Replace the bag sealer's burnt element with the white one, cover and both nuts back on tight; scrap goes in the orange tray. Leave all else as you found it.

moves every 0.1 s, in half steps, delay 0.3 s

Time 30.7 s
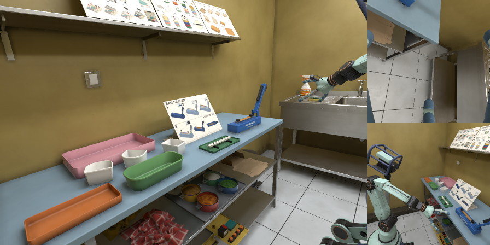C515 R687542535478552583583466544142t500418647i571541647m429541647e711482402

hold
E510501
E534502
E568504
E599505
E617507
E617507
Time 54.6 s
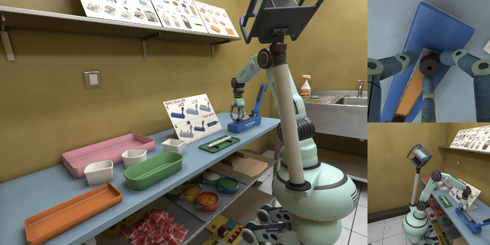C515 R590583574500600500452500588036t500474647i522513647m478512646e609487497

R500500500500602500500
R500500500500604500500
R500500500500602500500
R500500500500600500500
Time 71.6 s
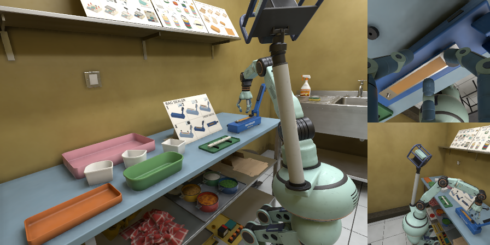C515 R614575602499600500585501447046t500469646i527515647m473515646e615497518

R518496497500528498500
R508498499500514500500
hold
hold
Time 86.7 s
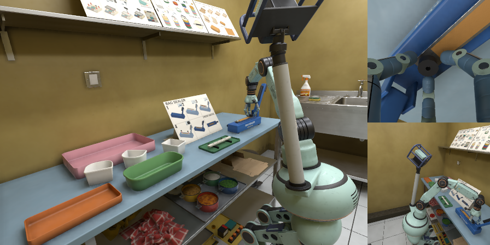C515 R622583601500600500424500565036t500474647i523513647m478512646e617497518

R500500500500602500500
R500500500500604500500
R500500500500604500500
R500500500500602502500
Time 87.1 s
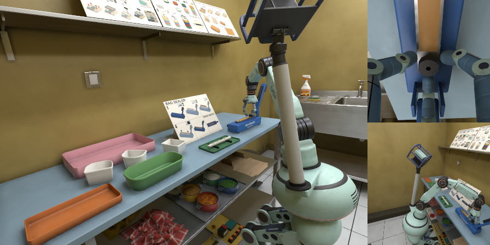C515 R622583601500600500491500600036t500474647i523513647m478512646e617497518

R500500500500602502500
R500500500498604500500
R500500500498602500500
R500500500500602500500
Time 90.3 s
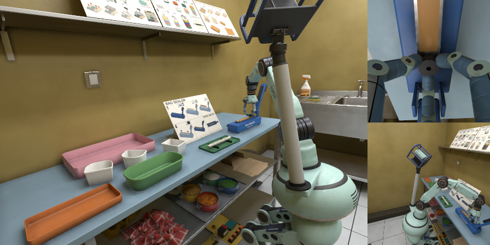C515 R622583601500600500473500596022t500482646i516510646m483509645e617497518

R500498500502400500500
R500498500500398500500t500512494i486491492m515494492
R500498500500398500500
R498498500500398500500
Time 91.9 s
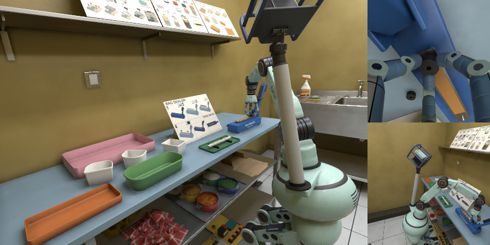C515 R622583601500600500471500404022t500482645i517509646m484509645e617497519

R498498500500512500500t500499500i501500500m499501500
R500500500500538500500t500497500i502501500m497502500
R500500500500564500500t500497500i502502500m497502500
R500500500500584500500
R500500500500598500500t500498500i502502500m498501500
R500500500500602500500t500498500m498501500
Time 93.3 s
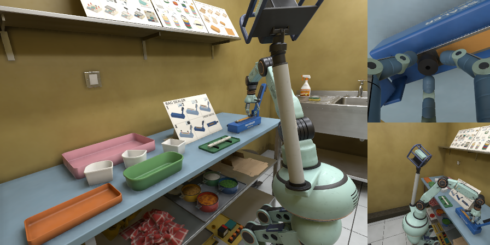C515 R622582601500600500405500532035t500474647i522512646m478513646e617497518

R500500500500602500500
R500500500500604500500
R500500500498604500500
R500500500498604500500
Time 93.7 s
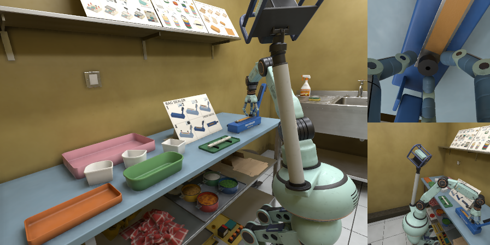C515 R622582601500600500454500589035t500474647i522513646m479513646e617497518

R500500500500602500500
R500500500502602500500
R500500500500602500500
R500500500500604500500
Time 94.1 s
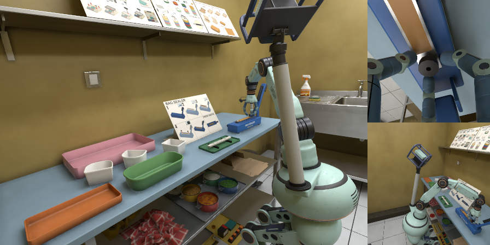C515 R622582601500600499529501596036t500474647i522513646m478513646e617497519

R500500500500602500500
R500500500500602500500
R500500500500602500500
R500500500500592500500
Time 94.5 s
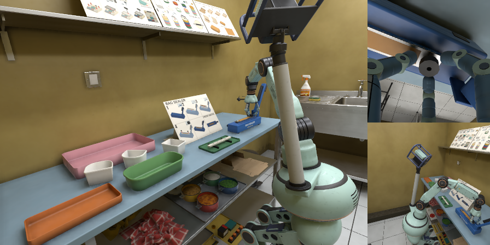C515 R622582601500600500588500548036t500474647i522513646m478513646e617497518

R502500500500576500500
R500500500500546500500
hold
hold
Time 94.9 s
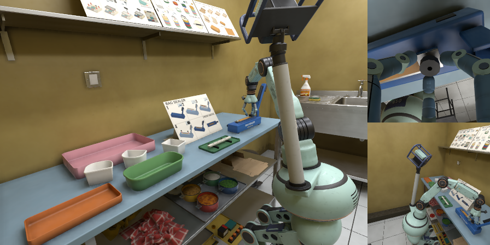C515 R622582601500600500597500477035t500474647i522513646m478513646e617497518

hold
hold
hold
R502502500
hold
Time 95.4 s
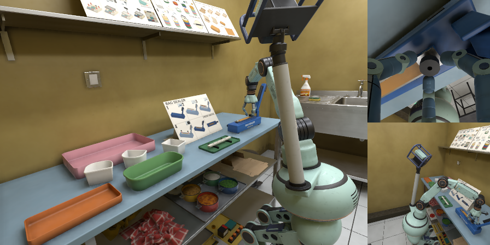C515 R622582601500600500591500458035t500474647i522513646m478513646e617497518

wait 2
Rt500506500i497498501m504498501
R498500500500498500500
R498500500500494500500t500506500i496498500m504497500
R500500500500486500500t500503499i497498499m503498499
R500500500500462500500t500507497i491495496m509494496
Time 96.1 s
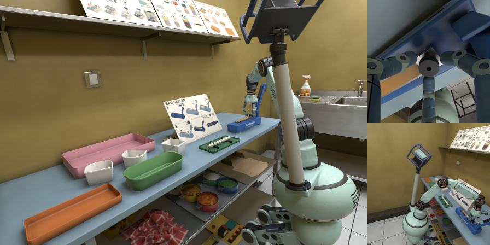C515 R622583601500600500591500458034t500475647i522513646m479512647e617497519

R500500500500436500500t500501500i497498500m502499500
R500500500500416500500t500502500i498498499m504499499
R500498500500402500500t500505498i494495497m508497496
R500500500500400500500t500507497i493494496m510496495
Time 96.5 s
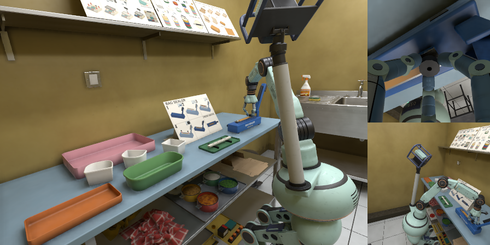C515 R622583601500600500596500471024t500481646i518511646m482510647e617497519

R500500500500398500500t500505498i495495497m507497497
R500498500500398500500t500504499i496496498
R500500500500398502500m506498498
R500500500500396502500t500504498
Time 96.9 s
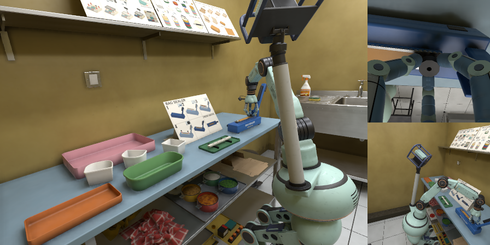C515 R622583601501600500592500539023t500482646i517511646m483509646e617497518

R500500500500398500500t500503498i497496498m506498498
R500500500502396500500i498497499m505499498
R498500500502398500500
R498500500500398500500t500505498i495496497m508497497
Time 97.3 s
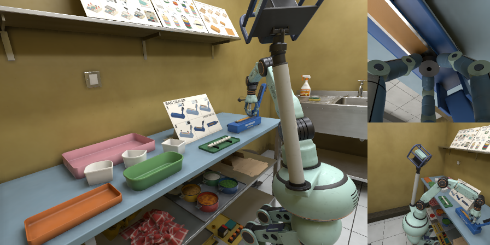C515 R622583601500600500539500592023t500482647i517511646m482509647e617497518

R498500502500396500500t500507497i493495496m509496496
R500500502500398500500i493494496m510496495
R500498500500400500500
R498498500500398500500t500508497i492495497m510496496
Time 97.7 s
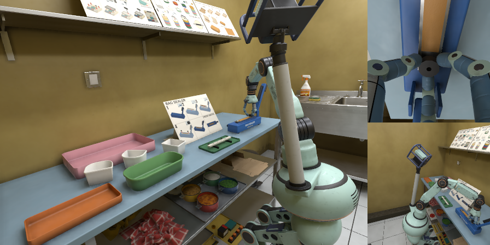C515 R622583601500600500464500593024t500481646i517510646m482509647e617497518

R498498500502398500500i492494496
R498498500502398500500i491494496m511496496
R498500500500400500500i492495496m510496496
R498500500500396500500m509496496
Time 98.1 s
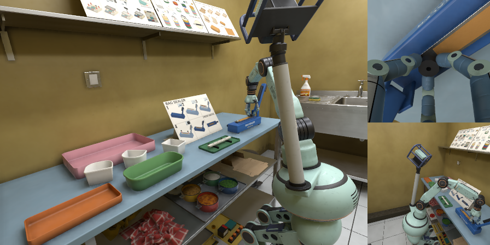C515 R622583601500600499409500542023t500481646i517510646m483509646e617497519

R498498500500398500500t500507497i493496497m508497496
R498498500502398500500i494496497
R500498500502398500500t500506498m507497497
R500496500500410500500m506497497
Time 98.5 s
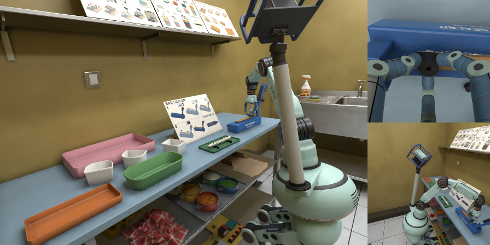C515 R622583601500600500406500466022t500481646i517509646m483509646e617497519

R500496500500426500500m506496497
R500498500500454500500i493497497
Rm505496497
hold
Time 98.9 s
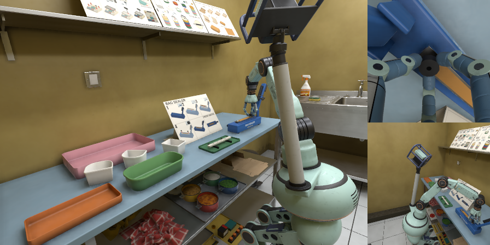C515 R622582601500600500452500412023t500481646i518509646m484510646e617497518

Rt500505498i494497498m505496498
hold
R500490500500502500500
R498478500500508500500
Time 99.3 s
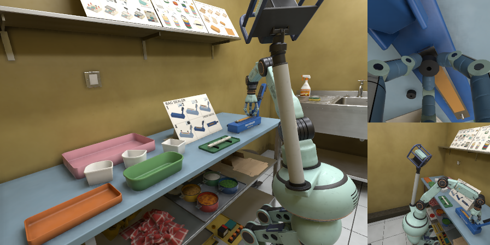C515 R622582601500600500471500404023t500481646i518510646m483509646e617497518

R494474506500528500500
R485480513500552500500t500504498i496497498m505497498
R472504526500568500500
R459526535500578500500i497498498m504497498
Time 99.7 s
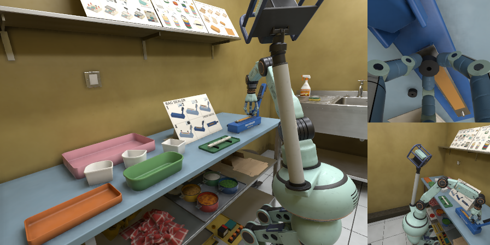C515 R622579601500600500468500405023t500481646i518510646m483509647e617497518

R453538541500582500500i496497498
R449542543500582500500t500505498i494497498m506496497
R449546545500582500500t500506497i493496497m507495496
R449548545500582500500t500507497m508495496
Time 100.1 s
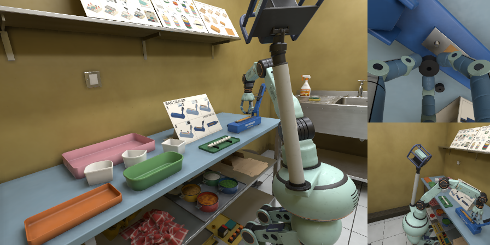C515 R616580606500600500428500430023t500481646i518510646m483509647e616500522

R453548541500582502500
R459548535502578502500t500507497i492495496
R476546522502564500500m509495496
R489544509500546500500t500508497
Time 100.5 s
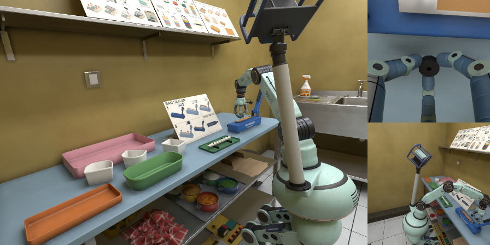C515 R605589616501600499401501485023t500482646i518510646m483509646e612510532

R498532502500526500500i491495496m509494496
R500520500
R500510500
R500504500t500507497i492495497
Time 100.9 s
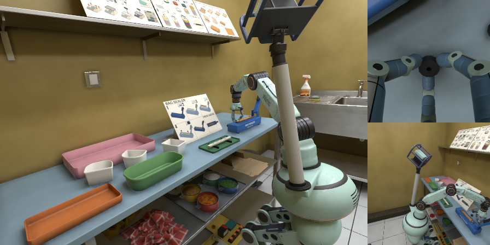C515 R599599621500600499405501532023t500482646i517510646m483509646e610518538

Ri493495497m508495496
hold
Rt500505498i495496498m506496498
Rt500502499i498499499m502499499
R500502500t500499500i501501500m499501500
R500492500t500497500i503502500m497502500
R500480500t500495500i504503500m496502500
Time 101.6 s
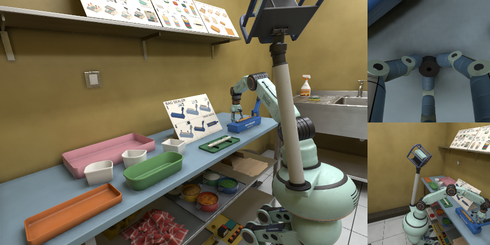C515 R599602621500600500407500536023t500482646i518510646m483509647e609518538

R500456500t500490500i508504500m492504500
R500438500t500492500i505503500m494504500
R500428500
R500432500
R500450500
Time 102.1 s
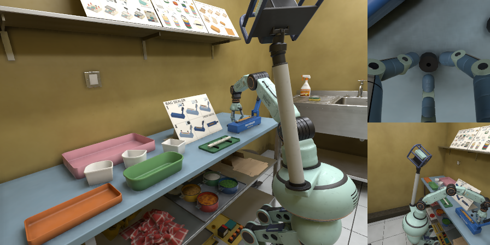C515 R599597621500600500407500536034t500476646i522513646m478512646e610517537

R500468500
R500486500
R500496500i501500500
hold
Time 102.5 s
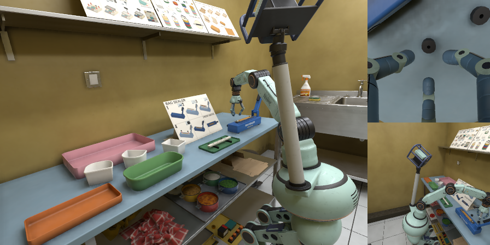C515 R599583621500600500407500536043t500471646i525515646m474515647e610515536

R500500500
hold
Rt500492503i506504503m494504503
Rt500479505i521512505m479512505
Rt500462503i535520502m465521502
Rt500460498i537522497m463522497
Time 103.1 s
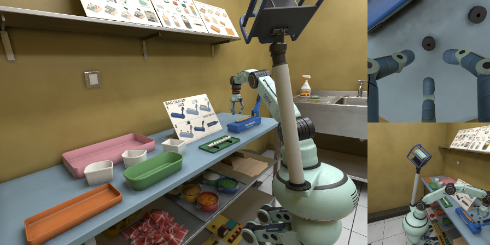C515 R599581621500600500407500536044t500470646i526515646m474515647e610515536

Rt500472496i526515495m474515495
Rt500483496
Rt500491498
hold
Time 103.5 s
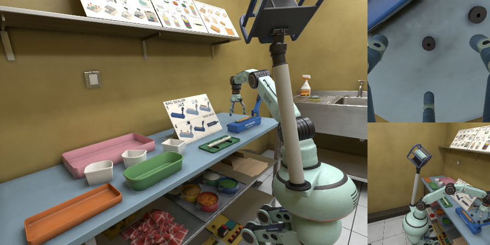C515 R599581621500600500407500536128t500429649i562536649m438536649e610515536

Rt500499500
Rt500507500i495497500m505497500
R500494500500502500500t500514500i489494500m510494500
R500488500500504500500i490494500m510494500
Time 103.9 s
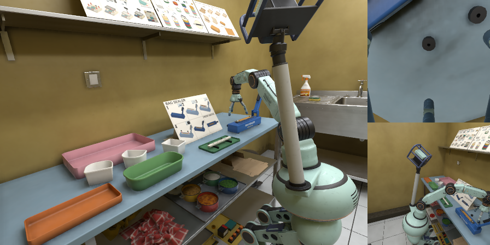C515 R599581621500600500407500536142t500416646i570541646m430541647e610515536

R500480496500508500500t500509500i490494500m509495500
R501472490500514500500t500506500i490494500m509495500
R503470480500518500500t500505500i490494500m509495500
R506472470500520500500t500506500i490494500m509495500
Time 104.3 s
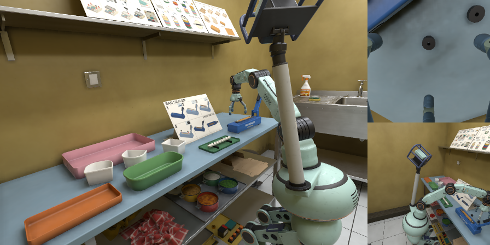C515 R599580621500600500407501538123t500430647i559534647m440535647e610514536

R507478456500524500500t500507500i492495500m509495500
R510488445500526500500t500508500i496498500m503498500
R510498437500526500500t500509500i497498500m503498500
R511504433498524500500t500509500m503498500
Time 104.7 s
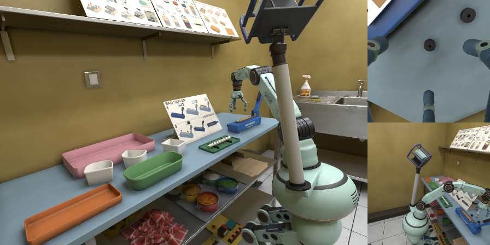C515 R600574616500600500414500550101t500437647i548527647m451529647e611509531

R511508431498524500500t500504500i489494499m510494499
R511508435500522500500t500500499i499500500m502499500
R510506447500518500500t500503499i496498499m505497499
R507504458498514500500t500502500i504502500m497502500
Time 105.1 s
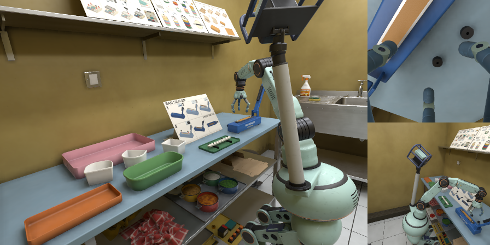C515 R603574602500600500425500566087t500448647i544525647m455526647e611498519

R504504472498510500500
R503502482498506500500
hold
hold
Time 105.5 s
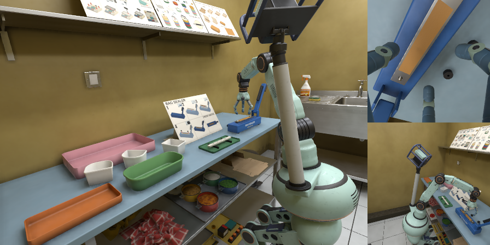C515 R604575591500600500434500575080t500450646i541524646m459524647e612492508

R500500500500500500500
R500500500
R500502500t500506500i495497499m505497500
R500508502t500512493i490494492m510494493
R500518502t500512491i489494491m510494492
R500534500t500507493i494497494m506497494
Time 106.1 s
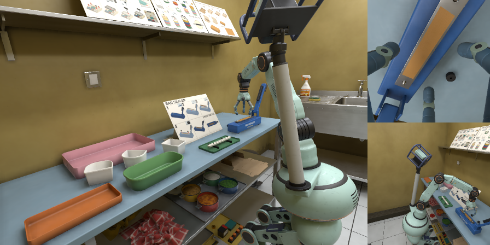C515 R605575589500600500435500576084t500450647i543525646m457525647e612491506

R502546500t500503497i499500500m501499499
R502544500t500504500i495497499m505497499
R500534500t500499500i499499498m502499497
R500526500t500501500i498499499m502499499
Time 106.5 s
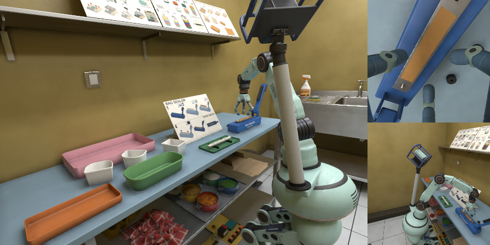C515 R605579590500600500435500576058t500463639i531518638m467519640e612491508

R500522500t500505499i493496497m508495497
R500518500t500501499i501500500m499500500
R500514500t500503499i496498498m504498498
Rt500496500i505503501m495503500
